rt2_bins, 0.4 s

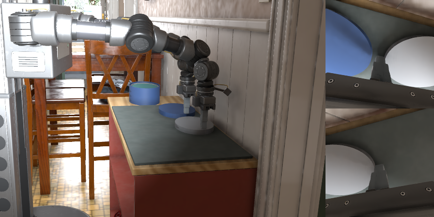R 693 -180 53, 0 0 -100, 19 -98 0, 0. L 649 52 52, 0 0 -100, 19 -98 0, 0. Base. Camera 486 -1572 451, 3 97 -23, 100 -3 2

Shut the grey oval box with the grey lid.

0 127 132 118 128 128 128 254 129 124 118 128 127 128 255 128 128 128
